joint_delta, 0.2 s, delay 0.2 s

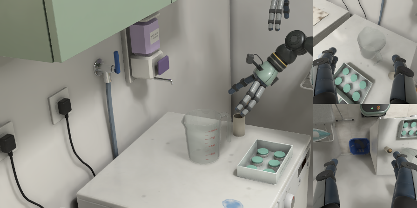R joints 1 115 198 0 -115 -91, 611 -182 360, 0 0 -100, 0 100 0, 126, tips 0 -75 146, 12 74 147, -12 74 147. L joints -13 93 28 -37 -61 143, 639 166 206, 62 40 -67, 53 -85 -1, 126, tips 0 75 145, 12 -74 147, -12 -74 147. Torso joints 686. Camera 122 1531 871, 46 -78 -42, -88 -48 -7

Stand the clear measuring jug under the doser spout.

L417420525311499733500
